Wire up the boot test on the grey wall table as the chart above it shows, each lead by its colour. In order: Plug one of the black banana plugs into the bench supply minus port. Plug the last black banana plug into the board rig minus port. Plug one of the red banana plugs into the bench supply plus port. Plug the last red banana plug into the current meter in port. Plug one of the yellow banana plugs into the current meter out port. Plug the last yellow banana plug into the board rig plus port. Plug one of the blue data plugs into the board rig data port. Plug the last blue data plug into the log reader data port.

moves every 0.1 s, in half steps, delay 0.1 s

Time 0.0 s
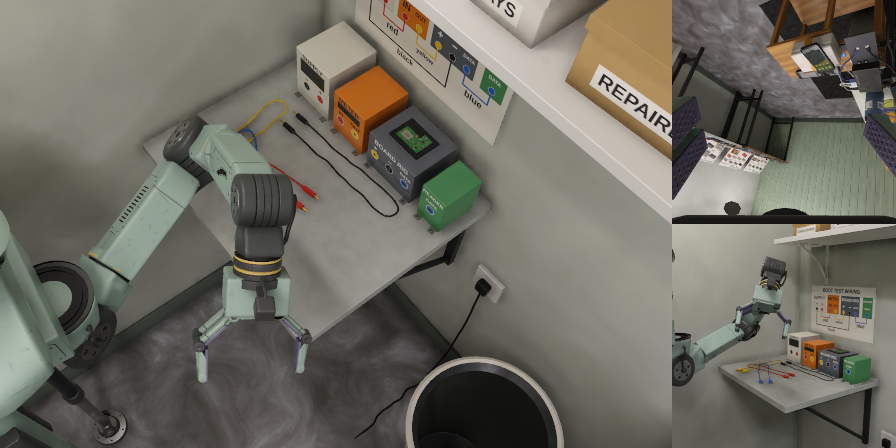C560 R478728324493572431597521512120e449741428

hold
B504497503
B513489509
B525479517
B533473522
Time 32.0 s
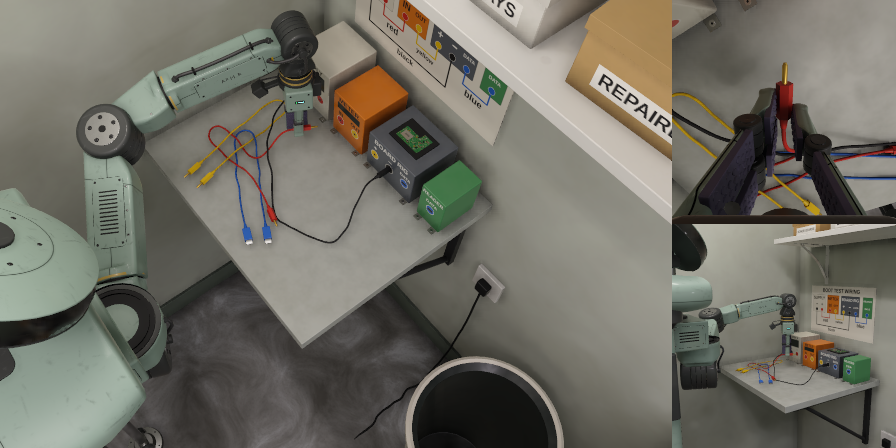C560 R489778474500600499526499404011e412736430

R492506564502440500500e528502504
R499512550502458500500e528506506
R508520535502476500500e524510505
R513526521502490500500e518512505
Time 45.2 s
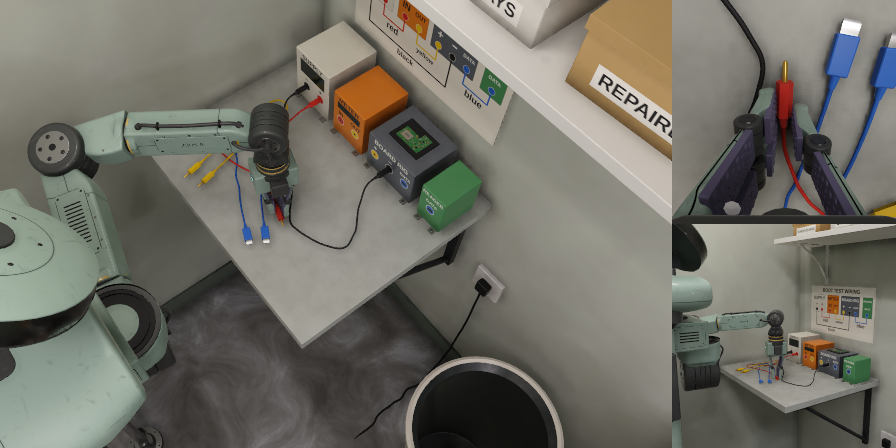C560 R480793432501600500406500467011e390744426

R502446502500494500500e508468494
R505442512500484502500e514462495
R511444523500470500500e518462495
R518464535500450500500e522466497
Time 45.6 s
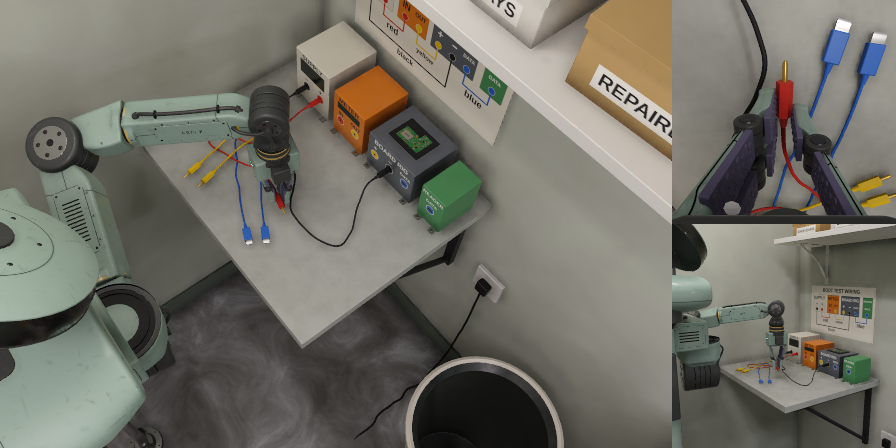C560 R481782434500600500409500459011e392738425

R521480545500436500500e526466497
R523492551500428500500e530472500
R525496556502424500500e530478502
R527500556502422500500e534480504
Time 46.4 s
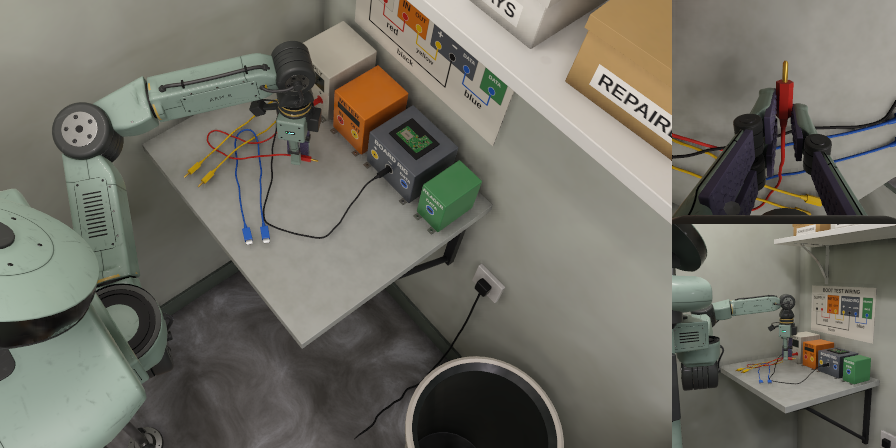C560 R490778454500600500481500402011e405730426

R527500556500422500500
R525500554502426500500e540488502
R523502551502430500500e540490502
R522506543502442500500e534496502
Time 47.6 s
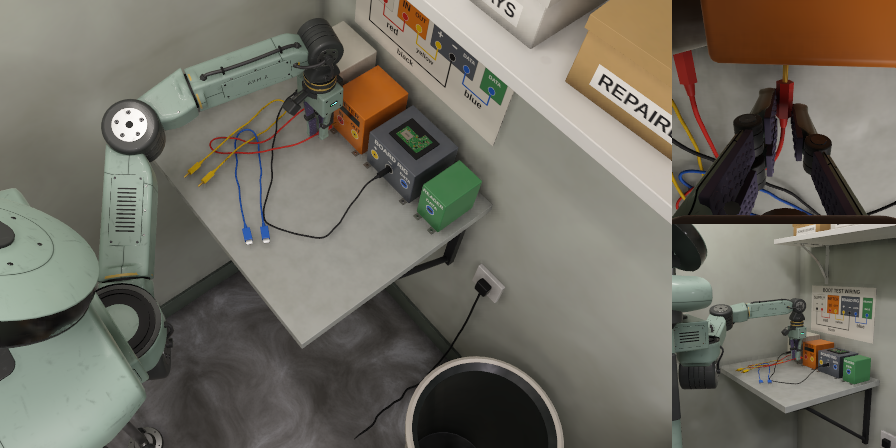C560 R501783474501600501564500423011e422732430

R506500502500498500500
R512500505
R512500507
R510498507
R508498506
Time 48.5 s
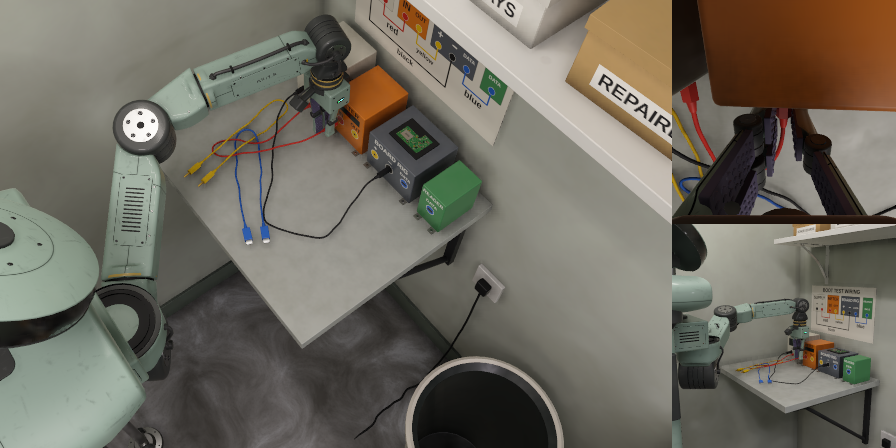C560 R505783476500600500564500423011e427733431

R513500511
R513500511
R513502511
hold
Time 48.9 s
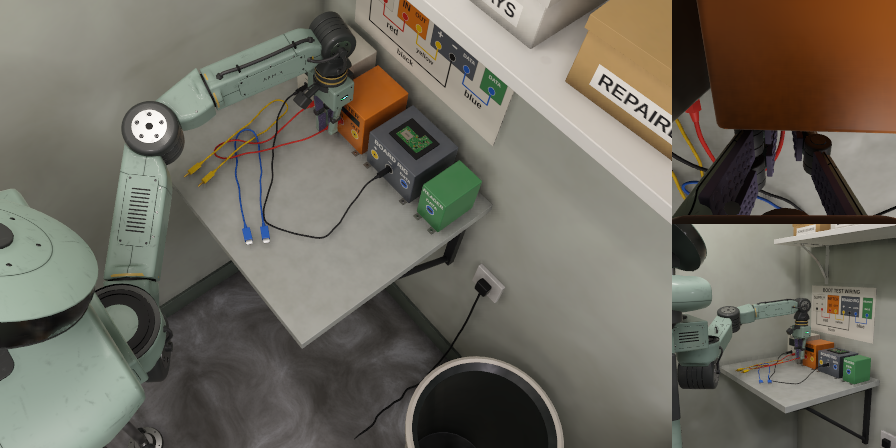C560 R506783477500600500564500423011e431734431

hold
R502500502
R498500498
R496500498
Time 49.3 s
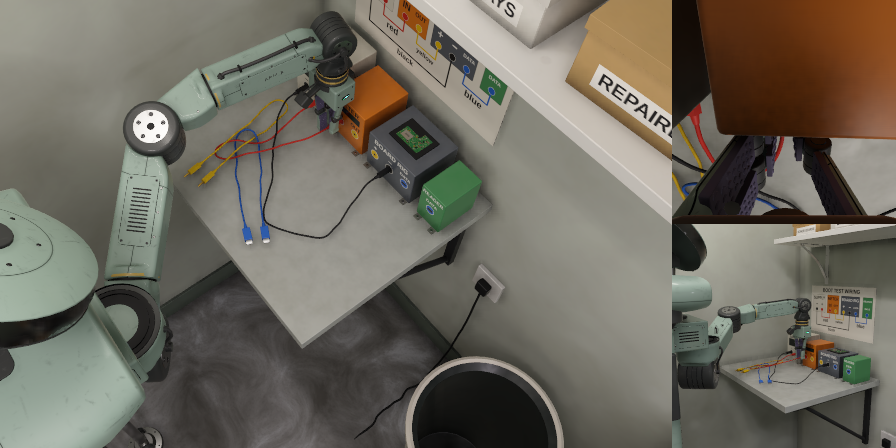C560 R507783478500600500564500423011e431734431

hold
hold
R498500498498500500517
Re500494498
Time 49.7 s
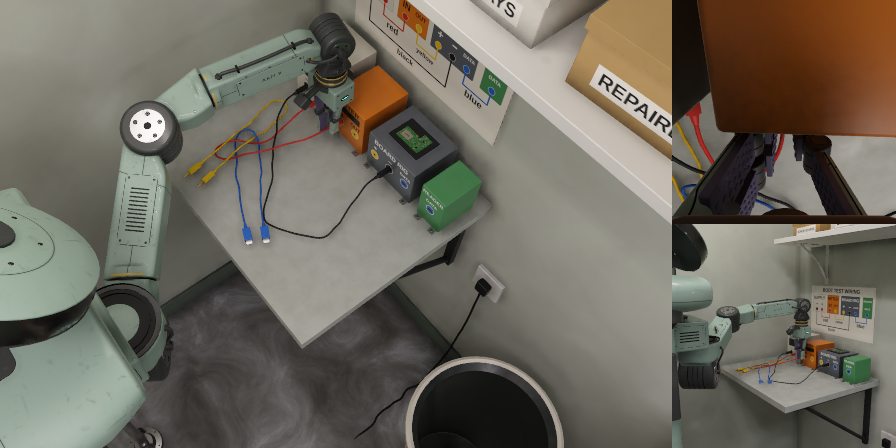C560 R507783478501600501564500423011e429734431

hold
hold
hold
hold
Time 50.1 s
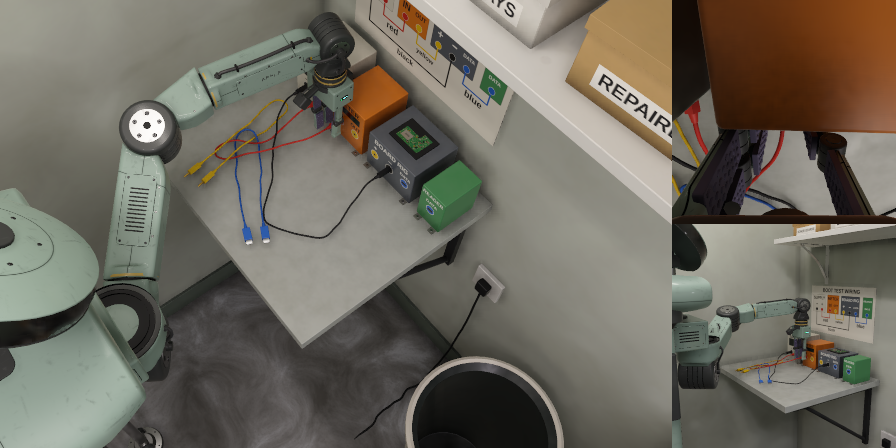C560 R506783477501600500564499423028e429733431

R498494500
R498486498
R492472496
R485460489
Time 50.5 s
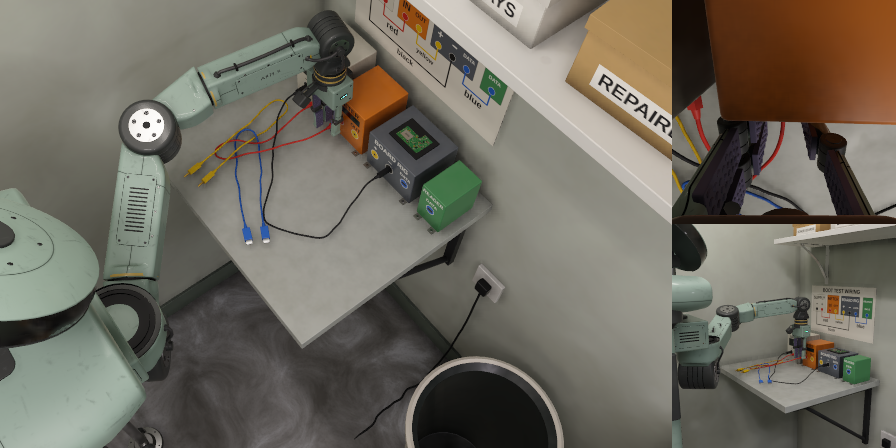C560 R506782477501600500564499423028e429733430

R475458483502506500500
R469468476504518500500
R461484474506534500500e447482489
R453494473508552500500e435486488
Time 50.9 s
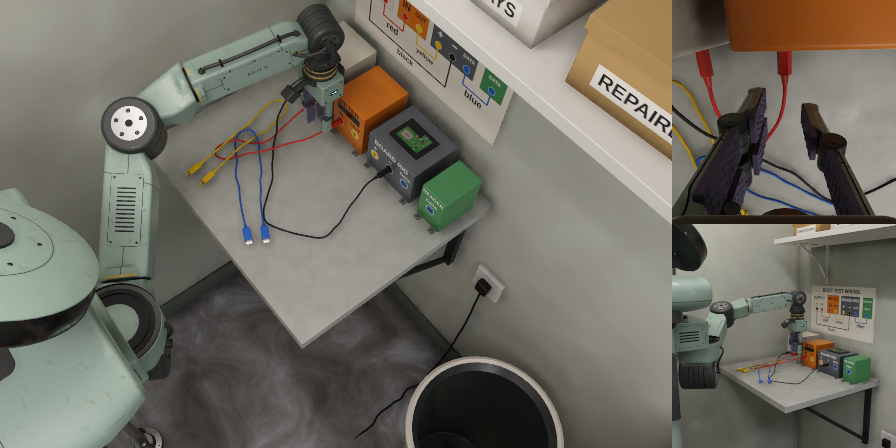C560 R501774473501600502558501418028e424729429

R448500471510568503500e426512496
R446500469512576505500e424528500
R444502469512576507500e426526494
R442500469512578507500e427512484
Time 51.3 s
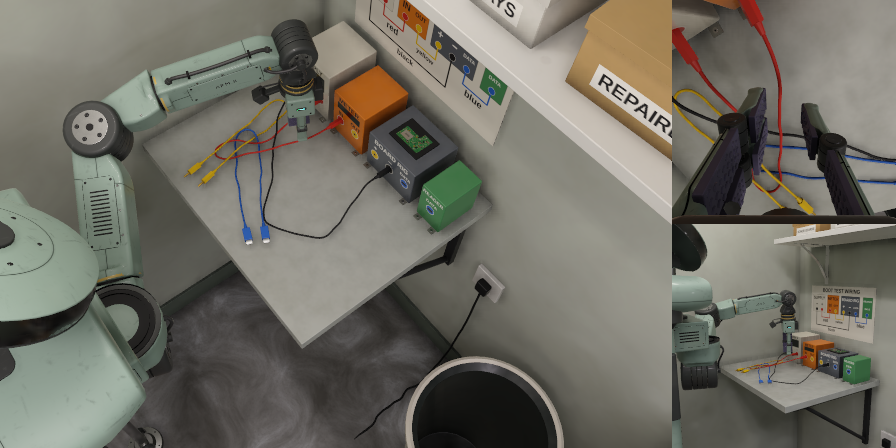C560 R491774468502600509519508402028e409730427

R442500469512576509500
R440500466513578511500
R444500467513576513500e433514476
R442500469513576515500e435512472
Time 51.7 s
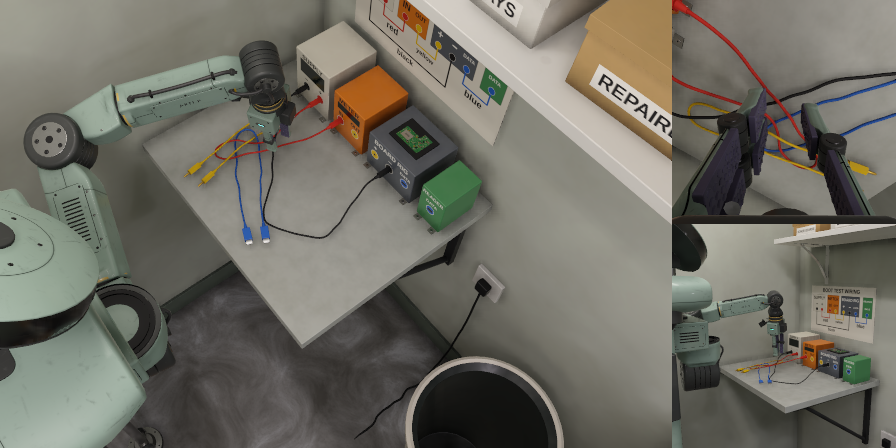C560 R477774460504598518458518411028e393733424

R442500467513578517500e436514470
R442500469515576519500e436502462
R442500467515576521500e434500456
R440500466515576523500e436510456
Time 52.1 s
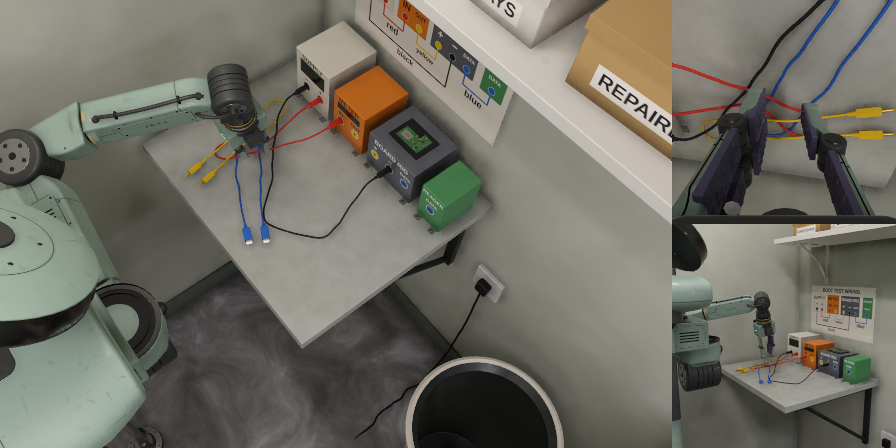C560 R465774454505596527416519449028e379735417

R440500466515576523500e438524458
R442500469515574525500e440528459
R444504469514574527500e444530457
R442508469516574529500e445534453
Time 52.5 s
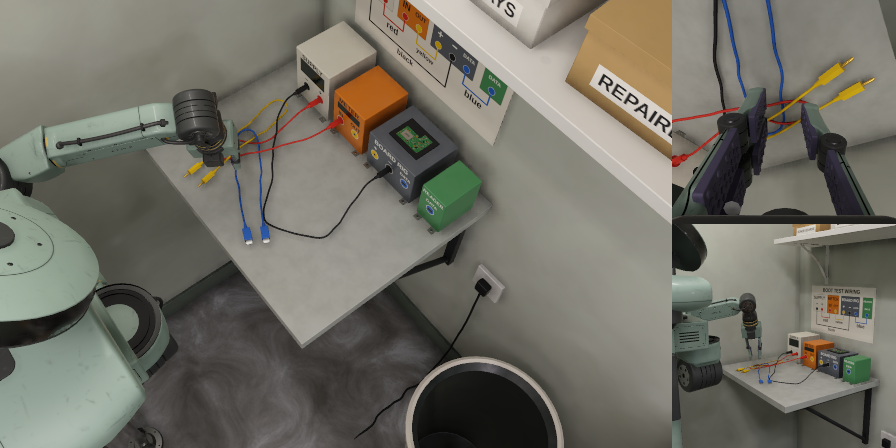C560 R453774447506593535400506501028e366739408

R444512469516570529500e445540451
R448518471514564527500e451538449
R459520478511550523500
R471514484507534516500
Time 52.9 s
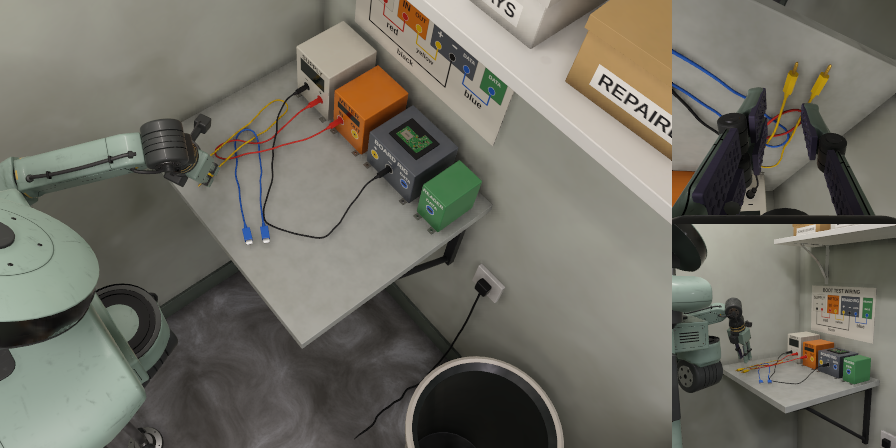C560 R443776441507590542411487543028e354747398

R484508491503520510500
R494504496
hold
R500500500
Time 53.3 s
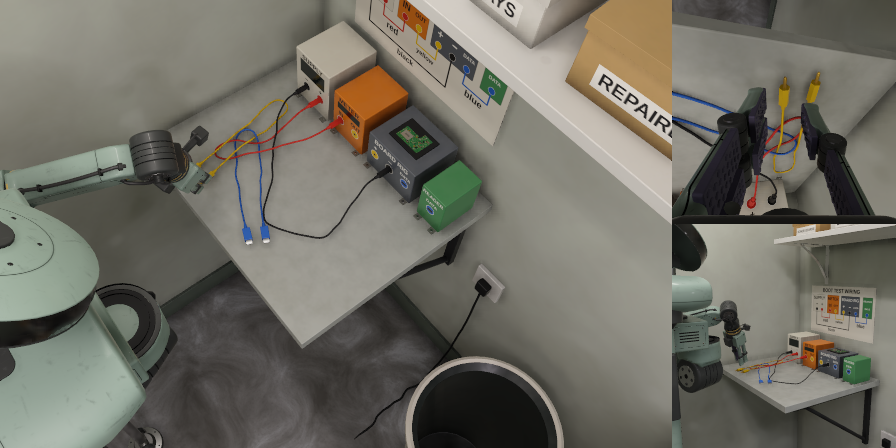C560 R439778439507589544421478557028e351751393

R500500500500500500500
R502502504496500500500
R503508510490500501500
R511516523478500505500
R516528537466500506500
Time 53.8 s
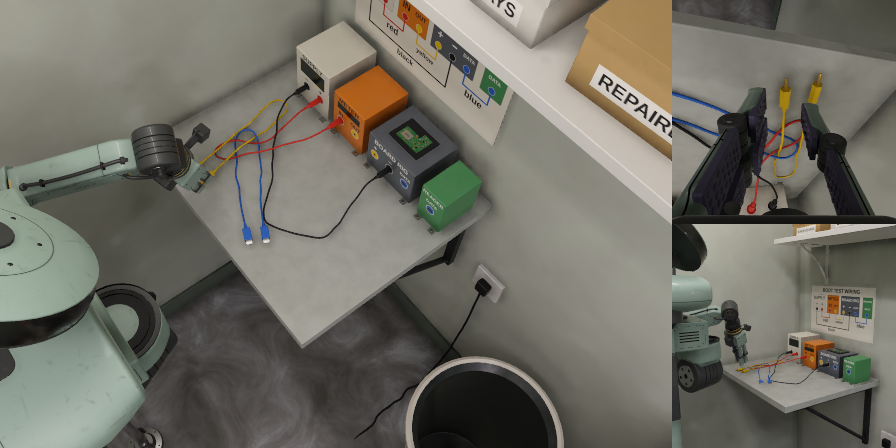C560 R440779440506592539421481558028e352751395

R521534547458500506500
R523538551454500507500e558490565
R520534543459500508500e553470549
R512530529474500504500e536472528
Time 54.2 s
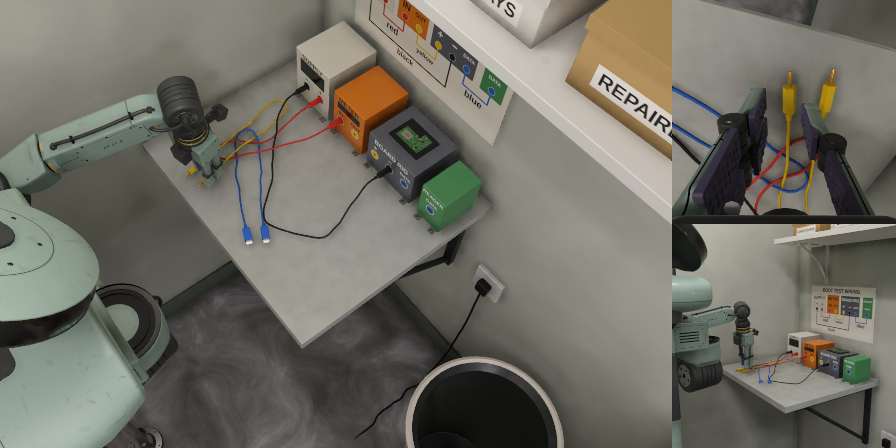C560 R443785449503599513421494562028e362749407

R505526514486500501500e515492513
R502528506
R502524502
R500516500
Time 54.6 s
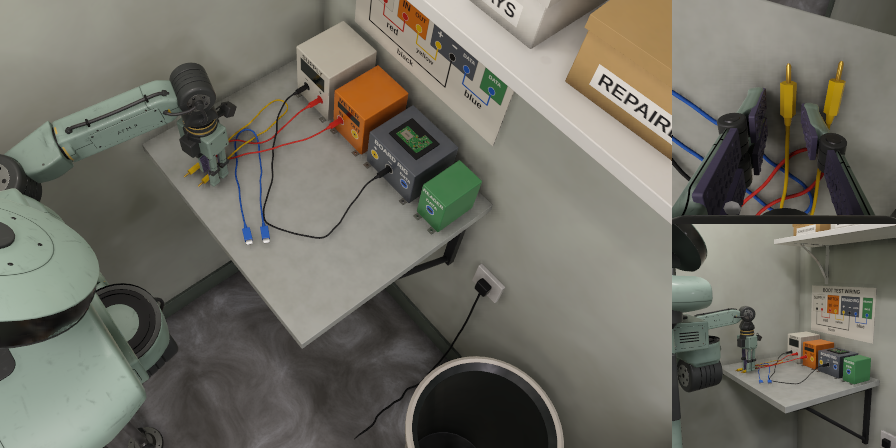C560 R445792453500600499422501562028e367747411

R500508500502500500472
hold
hold
hold
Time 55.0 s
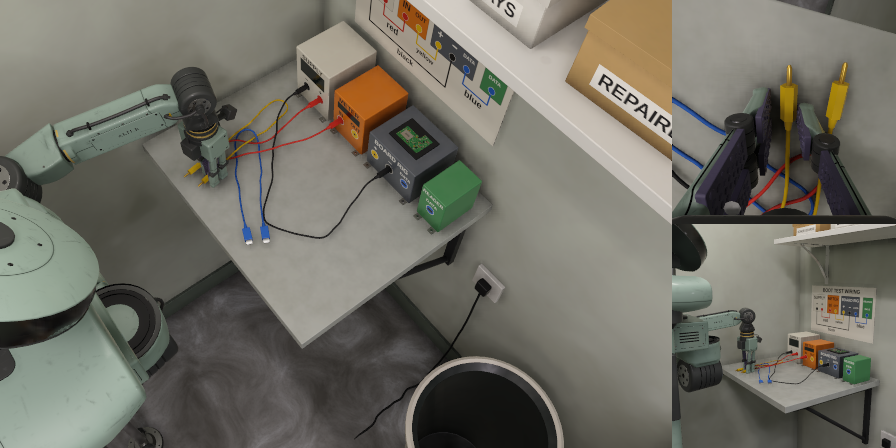C560 R445794453500600500422500562017e366748411

hold
hold
hold
hold
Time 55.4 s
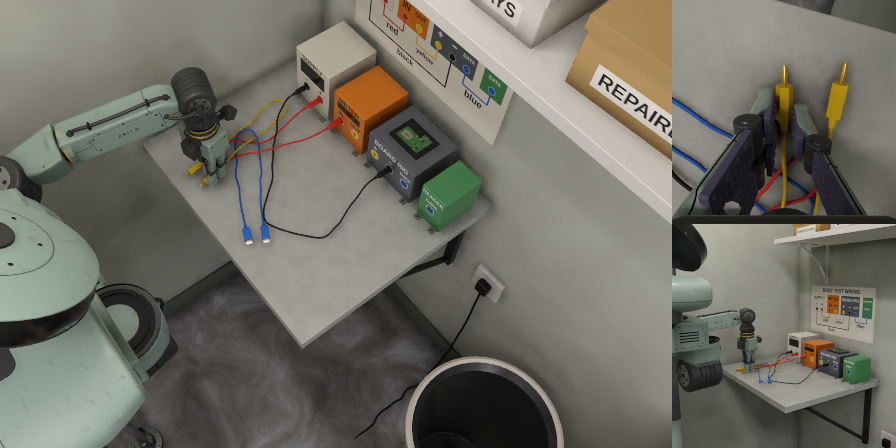C560 R445794453500600500422500562011e366748411

hold
hold
R500492500
R500480500
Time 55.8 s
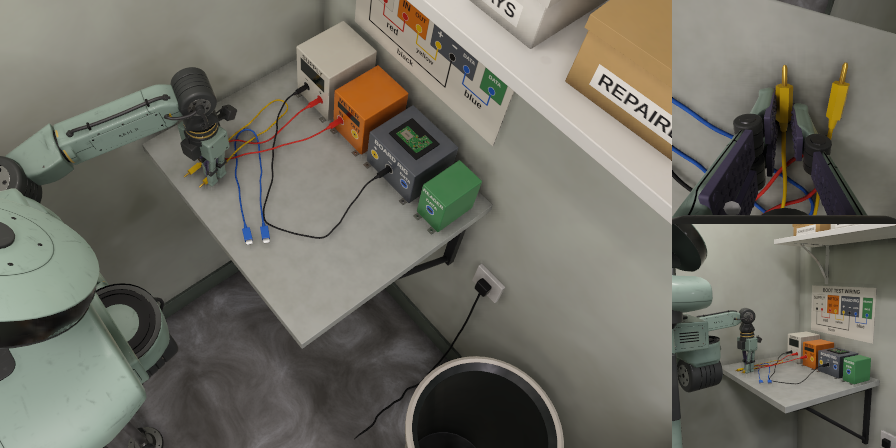C560 R445794453500600500422500562011e366748411

R500458500
R504442500500494500500e512466501
R514440503498480500500e520454503
R526448505500464500500
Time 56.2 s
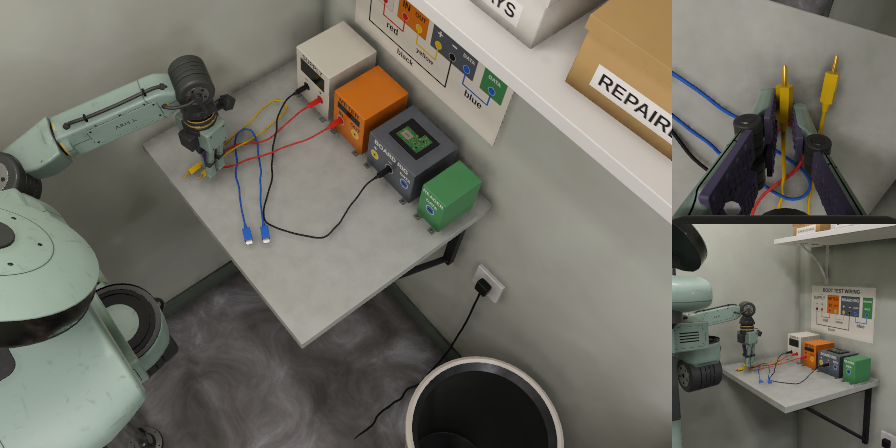C560 R446784453500600500420500560011e367745411

R542466508500446500500
R552482509500430500500e541462518
R558494509500424498500e543462517
R558498507500422498500e541464514
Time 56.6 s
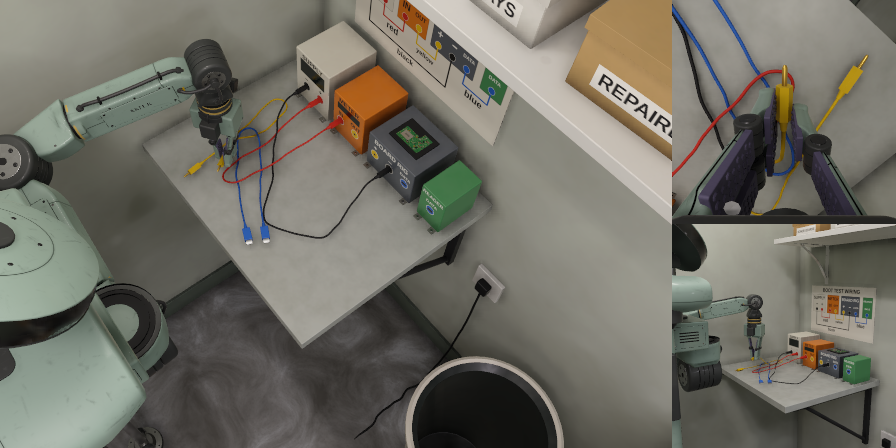C560 R455778454500600500402500521011e375736414

R558500509500420498500e543470515
R558500509500418498500e545488523
R558500509500420498500e545502527
R558500509500420498500
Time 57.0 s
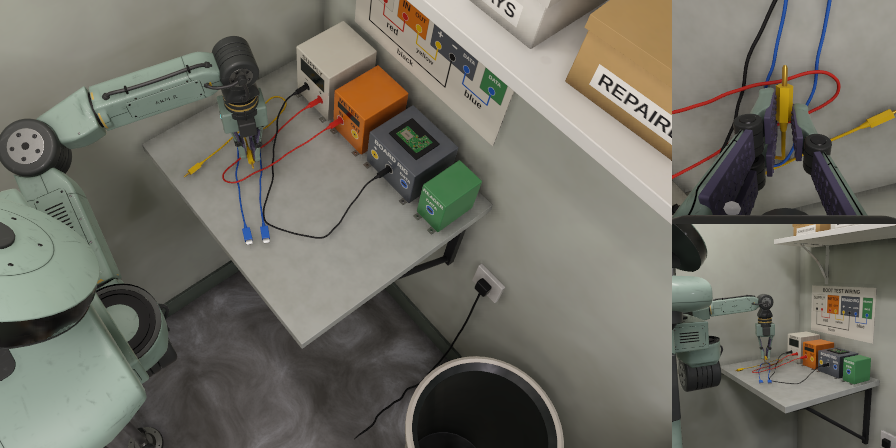C560 R467778456501600500406501465011e384730418

R560500509500418498500e549504525
R560500509500418498500e551506525
R558502509500420498500e549496519
R558498509500420498500e551498519
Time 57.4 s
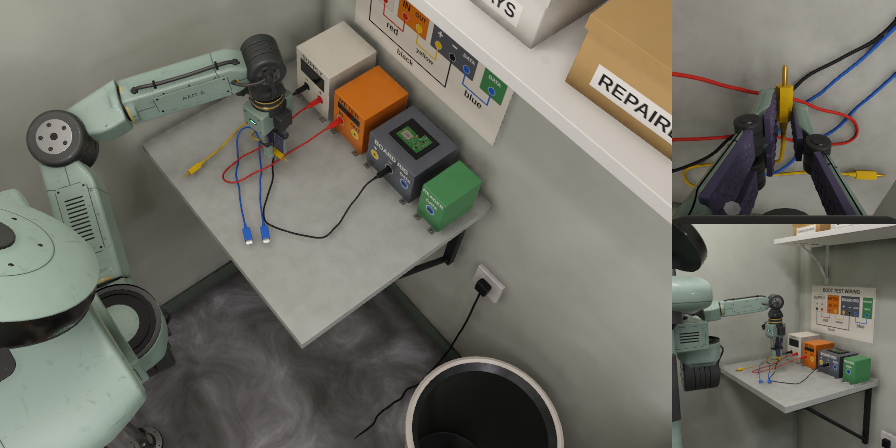C560 R479778458501600500441501419011e394731423

R560498509500420498500e551508521
R560500509500418498500e553502517
R558500509500420498500e552486507
R558500507500420498500e552498509
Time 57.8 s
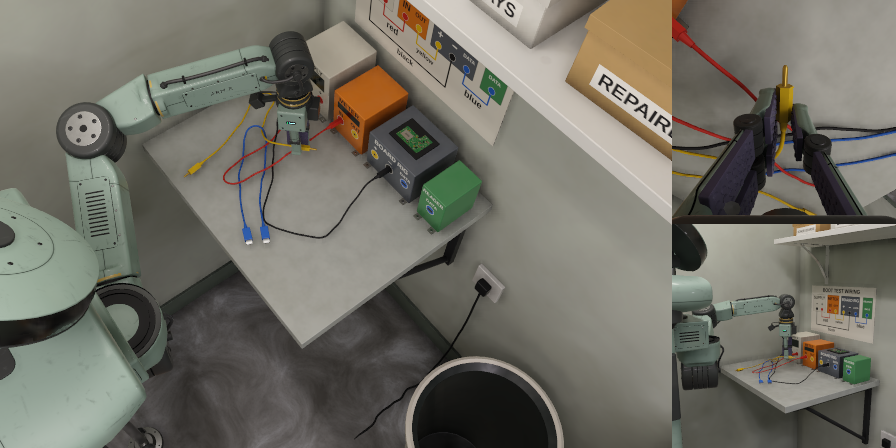C560 R490778460502600501488501401011e406731427

R558500509500420498500e553512513
R556502509498424498500e551508511
R550506509498436498500e546500505
R539510510500452498500
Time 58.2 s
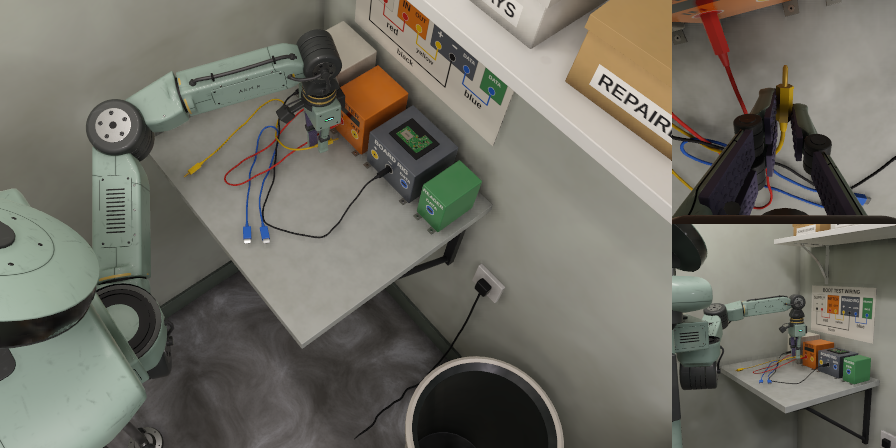C560 R503778462502600501548500412011e417731429

R529518512502472498500
R521524511502488498500
R514522509
R508514506
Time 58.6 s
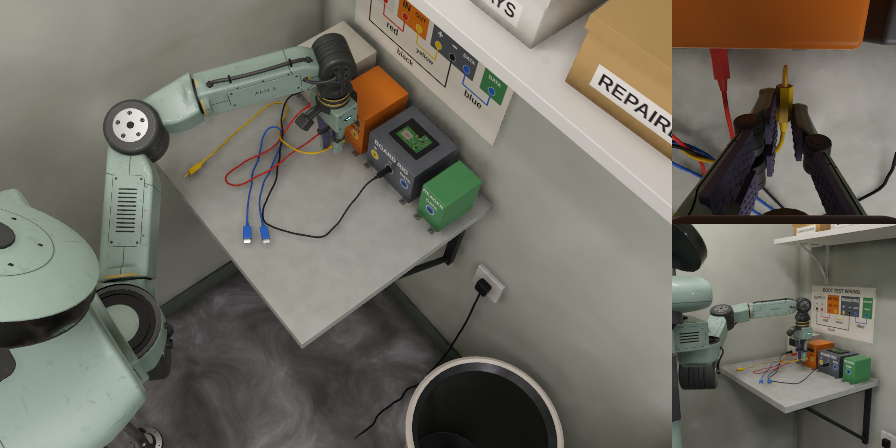C560 R509782464502600502563500422011e424732430

R504506504500500500500
hold
hold
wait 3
R506498502500498500500
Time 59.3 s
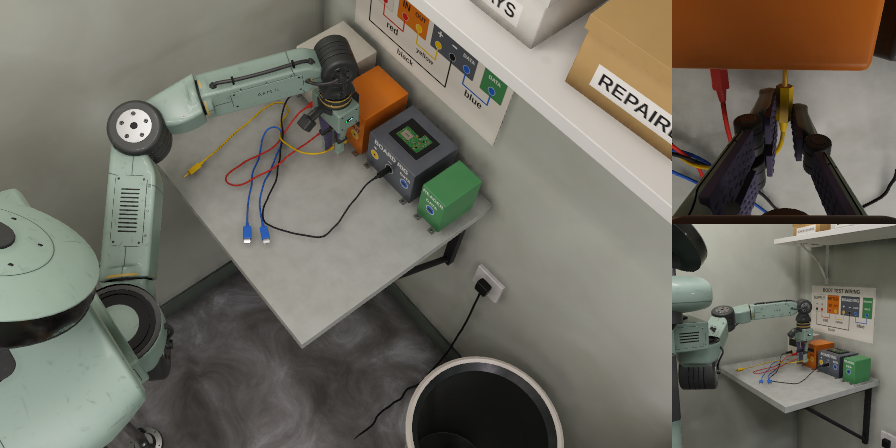C560 R509784465502600502563500422011e425733431

R510498507500496500500
R512500507
R510500507500498500500
R508500506
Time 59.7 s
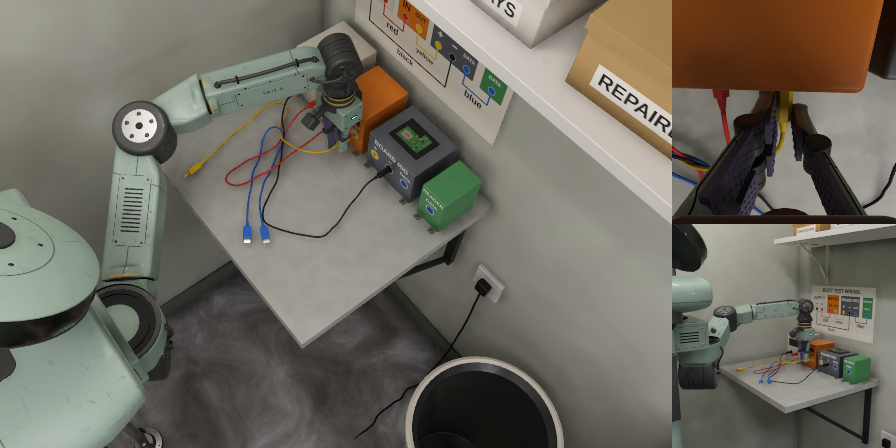C560 R511783466502600502564500423011e427734431

R510500509
R511500511
R513500511
R513500511
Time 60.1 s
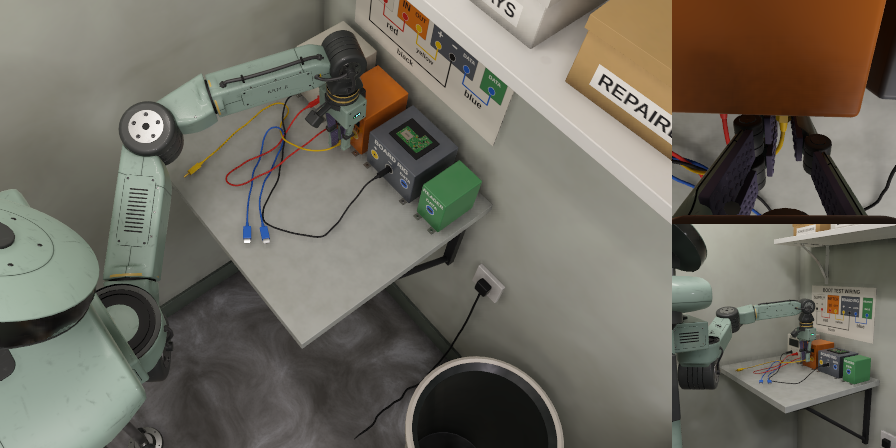C560 R513783467502600501564500423011e429734431

R513500511e514496499
R513500511e512496499
R513500511e510498499
R510500509
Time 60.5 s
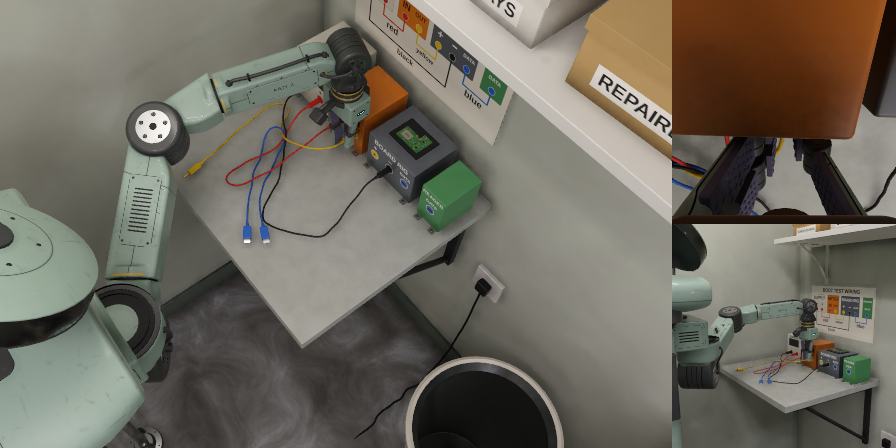C560 R514783469501600501564500423011e432734431

R508500506
R502500502
R498500498
R496500498
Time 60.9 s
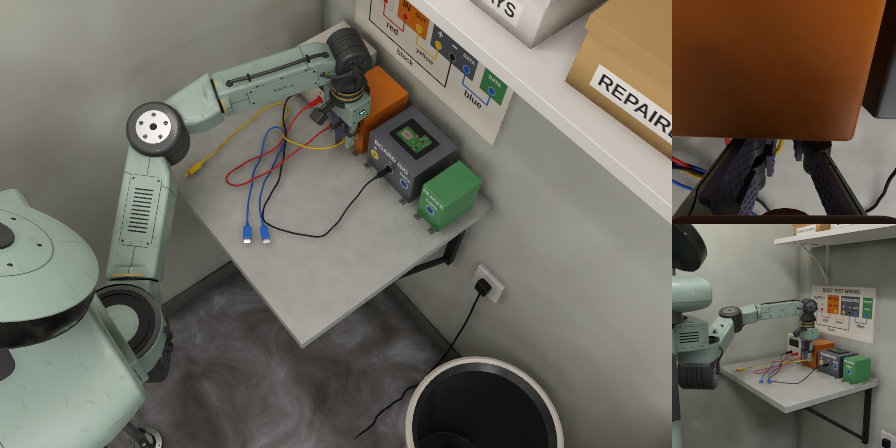C560 R515783469502600502564500423011e432734431

hold
hold
R498500498498500500517
hold
